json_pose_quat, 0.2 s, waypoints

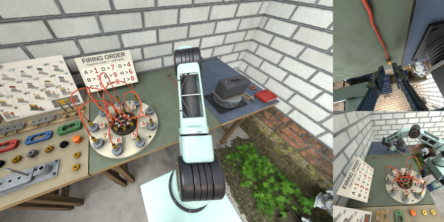R 412 -285 59, -76 -5 -64, 6 -100 1, 24. Base. Camera -9 105 587, 60 -25 -76, -38 -92 0
{"arm": {"position": [0.412, -0.285, 0.059], "rotation": [0.017, 0.906, 0.027, -0.422], "gripper": 0.024}, "base": [0.000, 0.000, 0.000]}

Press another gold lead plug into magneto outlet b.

{"arm": {"position": [0.402, -0.293, 0.047], "rotation": [0.010, 0.899, 0.014, -0.437]}}
